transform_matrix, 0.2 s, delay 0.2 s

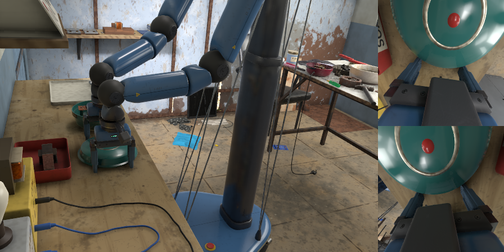R 517 68 815, 0 -1 -100, 100 0 0, 94. L 517 254 816, 0 1 -100, -100 0 0, 94. Base. Camera 665 1119 1350, -37 -83 -41, -93 37 8
right matrix: -0.001 1.000 -0.004 0.517 1.000 0.001 -0.006 0.068 -0.006 -0.004 -1.000 0.815; gripper: 0.094
left matrix: -0.004 -1.000 -0.002 0.517 -1.000 0.003 0.007 0.254 -0.007 0.002 -1.000 0.816; gripper: 0.094
base: 0.000 0.000 0.000

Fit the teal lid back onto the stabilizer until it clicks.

right matrix: -0.001 1.000 0.000 0.517 0.994 0.001 0.107 0.066 0.107 0.000 -0.994 0.866
left matrix: -0.004 -1.000 -0.002 0.517 -0.994 0.004 -0.107 0.248 0.107 0.001 -0.994 0.866
